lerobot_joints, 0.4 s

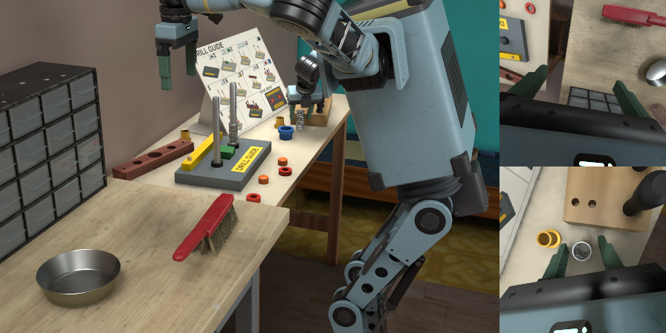R joints 95 71 -108 128 43 -83 -51, 371 -398 51, 22 -37 -90, -87 -49 -1, 50. L joints 8 122 23 101 122 -91 22, 408 438 404, 0 0 -100, 0 100 0, 110. Torso joints 455. Base. Camera -208 1657 786, 32 -86 -40, -94 -35 0
{"right_j1.pos": 95.0, "right_j2.pos": 71.2, "right_j3.pos": -108.3, "right_j4.pos": 128.0, "right_j5.pos": 42.8, "right_j6.pos": -82.7, "right_j7.pos": -51.0, "right_grip.pos": 45, "left_j1.pos": 8.4, "left_j2.pos": 122.2, "left_j3.pos": 22.9, "left_j4.pos": 101.2, "left_j5.pos": 122.5, "left_j6.pos": -91.3, "left_j7.pos": 21.7, "left_grip.pos": 100, "t1.pos": 454.9, "forward.pos": 0.0, "left.pos": 0.0, "turn_left.pos": 0.0}

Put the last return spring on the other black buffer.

{"right_j1.pos": 95.0, "right_j2.pos": 71.2, "right_j3.pos": -108.3, "right_j4.pos": 128.0, "right_j5.pos": 42.8, "right_j6.pos": -82.7, "right_j7.pos": -51.0, "right_grip.pos": 40, "left_j1.pos": 8.4, "left_j2.pos": 122.2, "left_j3.pos": 22.9, "left_j4.pos": 101.2, "left_j5.pos": 122.5, "left_j6.pos": -91.3, "left_j7.pos": 21.7, "left_grip.pos": 100, "t1.pos": 454.9, "forward.pos": 0.0, "left.pos": 0.0, "turn_left.pos": 0.0}
